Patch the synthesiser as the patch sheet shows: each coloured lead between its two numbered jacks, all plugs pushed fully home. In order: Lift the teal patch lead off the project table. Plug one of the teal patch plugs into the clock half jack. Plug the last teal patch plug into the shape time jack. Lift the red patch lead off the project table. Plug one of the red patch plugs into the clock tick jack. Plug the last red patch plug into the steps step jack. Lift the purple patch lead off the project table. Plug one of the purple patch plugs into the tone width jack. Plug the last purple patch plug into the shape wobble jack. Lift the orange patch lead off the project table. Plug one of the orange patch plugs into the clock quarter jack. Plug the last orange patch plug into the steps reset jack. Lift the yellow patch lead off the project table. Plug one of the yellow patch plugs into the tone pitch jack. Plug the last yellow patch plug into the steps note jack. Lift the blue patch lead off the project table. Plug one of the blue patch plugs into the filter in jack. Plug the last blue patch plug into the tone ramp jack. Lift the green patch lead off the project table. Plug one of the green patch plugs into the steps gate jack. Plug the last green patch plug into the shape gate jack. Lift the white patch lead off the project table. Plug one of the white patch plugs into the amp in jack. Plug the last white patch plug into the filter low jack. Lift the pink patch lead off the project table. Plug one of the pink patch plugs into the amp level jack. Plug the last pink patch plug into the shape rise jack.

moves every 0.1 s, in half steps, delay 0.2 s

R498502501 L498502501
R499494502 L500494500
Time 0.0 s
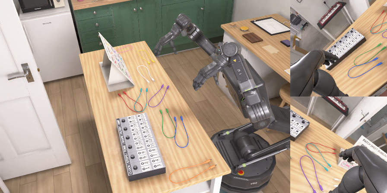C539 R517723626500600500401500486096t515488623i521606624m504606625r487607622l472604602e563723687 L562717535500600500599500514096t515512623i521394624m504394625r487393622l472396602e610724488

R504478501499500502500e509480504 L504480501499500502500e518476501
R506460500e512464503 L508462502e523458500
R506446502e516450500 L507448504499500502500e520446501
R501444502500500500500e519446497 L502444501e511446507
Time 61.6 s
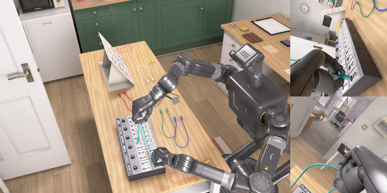C539 R478718471470594484417466456000t518541606i520549606m507545563r490543556l478542551e537704562 L493781465441580508525528407001t513463623i524445626m506449624r490457556l478458551e597758413

hold
hold
hold
hold
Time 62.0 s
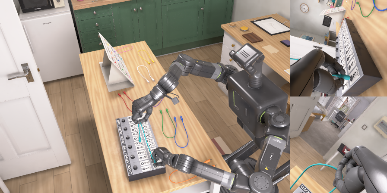C539 R478718471470594484417466456000t518541606i520549606m507545563r490543556l478542551e537704562 L493781465441580508525528407001t513463623i524445626m506449624r490457556l478458551e597758413

hold
hold
Lt503491498i498507498m500501499r500500502l500501501
Lt503499500i499499499m501494500r500501504l501502505
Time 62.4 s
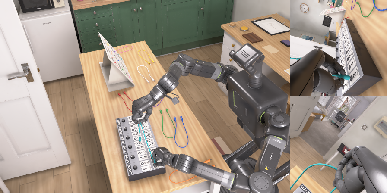C539 R478718471470594484417466456000t518541606i520549606m507545563r490543556l478542551e537704562 L493781465441580508525528407001t513463623i524445626m506449624r490457556l478458551e597758413

Lt502504501i500493500m501490501r500501506
Lt502505501i500492500m501490501r500501504l500501504
L501502502t502506500i500495499m500492501l500501503
Lt501503500i500499499m500497500r500500502l500501504
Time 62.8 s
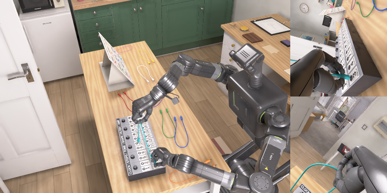C539 R478718471470594484417466456000t518541606i520549606m507545563r490543556l478542551e537704562 L493781465441580508525528407008t514465624i524441626m506442625r490458561l479460555e597758413

Lt500501500m499500500l501500503
R503502503 Li500501500m500501500r500500502l501500502
L501498502498500501500r500500502
L501498502491500501500t500499500
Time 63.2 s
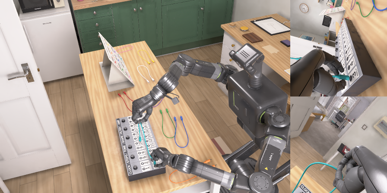C539 R478718471470594484417466456000t518541606i520549606m507545563r490543556l478542551e537704562 L493781465441580508525528407016t515469624i524438625m506438625r490459563l479461559e597758413

L502494507481500500500r500501501
L503492509471502499500r500501501
L503492511465502500500
L503494509465502500500
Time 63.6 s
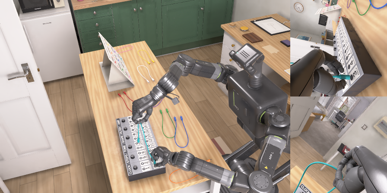C539 R478718470470594484417466456000t518541606i520549606m507545563r490543556l478542551e537704562 L493780465441581501525519405015t515468625i524438625m506438625r490459565l479461559e597756413

L503494505477500499500
hold
hold
hold
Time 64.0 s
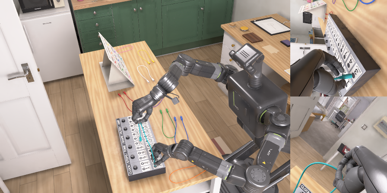C539 R478718471470594484417466456000t518541606i520549606m507545563r490543556l478542551e537704562 L494779466441580485524500403015t515468624i524438625m506438625r490460566l479461560e593749414

hold
hold
hold
hold
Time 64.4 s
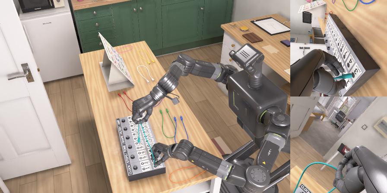C539 R478718470470594484417466456000t518541606i520549606m507545563r490543556l478542551e537704562 L494779466442580486524500403015t515468624i524438625m506438625r490460566l479461560e593749414

hold
hold
hold
hold
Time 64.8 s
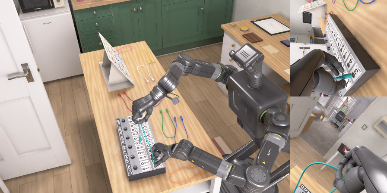C539 R478718470470594484417466456000t518541606i520549606m507545563r490543556l478542551e537704562 L494779466442580486524500403015t515468624i524438625m506438625r490460566l479461560e593749414

hold
hold
hold
Lt500499500
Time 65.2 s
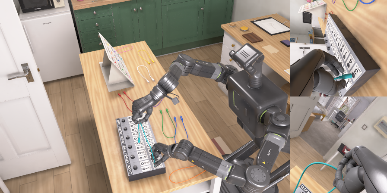C539 R478718471470594484417466456000t518541606i520549606m507545563r490543556l478542551e537704562 L494779466442580486524500403015t515468624i524438625m506438625r490460566l479461560e593749414

Lt500495500i500505500m500505500
L501500502
Lt500495500i500505500m500505500
L499498502500502500500t500495500i500505500m500505500
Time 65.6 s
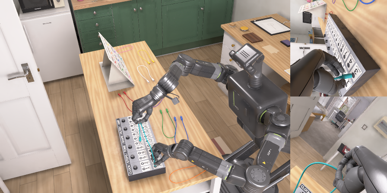C539 R478718471470594484417466456000t518541606i520549606m507545563r490543556l478542551e537704562 L494779466442580486524500403010t515466625i524440626m506440625r490460566l479461560e593749414

Lt500499500i500505500m500505500
Li500501500m500505500
Lt500494498i499503499m500501499
L501502502t501484495i498506498m500503498r500500498l500500498
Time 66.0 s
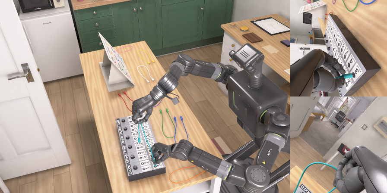C539 R478718470470594484417466456000t518541606i520549606m507545563r490543556l478542551e537704562 L493778466442580486523500403003t515463625i525445626m506446626r490460566l479461560e593749414

Lt502478492i497511496m499507495r500500497
Lt502483494i498509497m499507497l501500497
L501502502r500500497
L502504501t502484494r500500497l501499497
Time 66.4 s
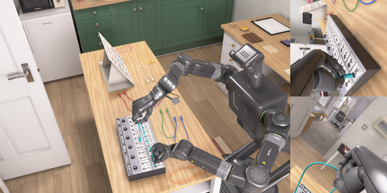C539 R478718470470594484417466456000t518541606i520549606m507545563r490543556l478542551e537704562 L493778466442580486523500403000t515461624i524445626m506446625r490460564l479461558e593749414

L502508499
L504512499t502483493i498509496m500507496r500500497l500500498
L504518499t502481493i497510496m500508496l500500498
L502524499t503479491i497511495m500509495r500499497l500500498
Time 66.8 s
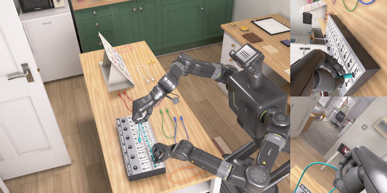C539 R478718471470594484417466456000t518541606i520549606m507545563r490543556l478542551e537704562 L494778466441580486523500403000t514460624i524445626m506447625r490460560l479460555e593749414

L501528498t503478491l500499498
L501532498i498512495l500499498
L501536498r500499499
L501536498e500504500
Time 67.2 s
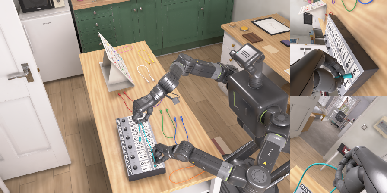C539 R478718471470594484417466456000t518541606i520549606m507545563r490543556l478542551e537704562 L494780466440579487523501403000t513460624i524446625m507446625r490459557l479459552e594750414

L501532498
Li496509496m499510495r499499499l500499499
hold
hold
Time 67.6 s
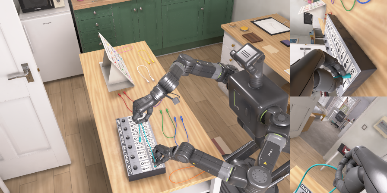C539 R478718471470594484417466456000t518541606i520549606m507545563r490543556l478542551e537704562 L494781466440579487523501403000t511460624i525448625m507446625r490458557l478459551e594750414

hold
hold
hold
hold
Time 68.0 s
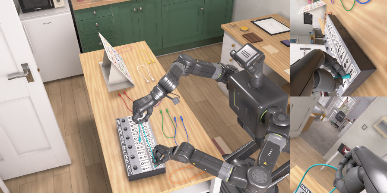C539 R478718471470594484417466456000t518541606i520549606m507545563r490543556l478542551e536704562 L494781466440579487523501403000t510460624i524447625m507446625r490458556l478458551e594750414

hold
L498528499
hold
L498520499t507482493i498507497m499509495l500500501
